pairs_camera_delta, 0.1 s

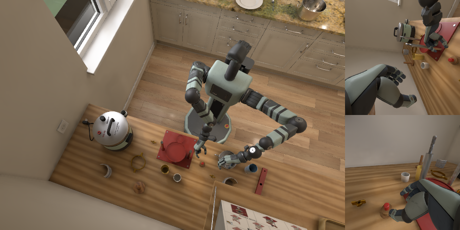R 202 276 1428, 31 84 45, -89 42 -16, 27, tips 13 12 104, 13 66 105, 5 37 62, -8 34 56. L 307 302 1218, -24 76 60, 97 24 8, 44, tips 13 -10 104, 18 -67 105, 3 -67 105, -10 -68 102. Base. Camera 1527, 0 -38 -93

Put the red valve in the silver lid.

R: position x=-3 y=+13 z=+5 rotation rx=-0.2 ry=-0.4 rz=+0.1 grip=+1 thumb thumb_x=+0 thumb_y=+0 thumb_z=+0 index index_x=+0 index_y=+0 index_z=+0 middle middle_x=-1 middle_y=+0 middle_z=+0 ring ring_x=+0 ring_y=+0 ring_z=+1 | L: position x=-1 y=-1 z=+0 rotation rx=+0.0 ry=+0.1 rz=+0.0 grip=-1 thumb thumb_x=+0 thumb_y=+0 thumb_z=+0 index index_x=+0 index_y=+0 index_z=+0 middle middle_x=+0 middle_y=+0 middle_z=+0 ring ring_x=+0 ring_y=+0 ring_z=+0 | base forward=+0 left=+0 turn_left=+0.0
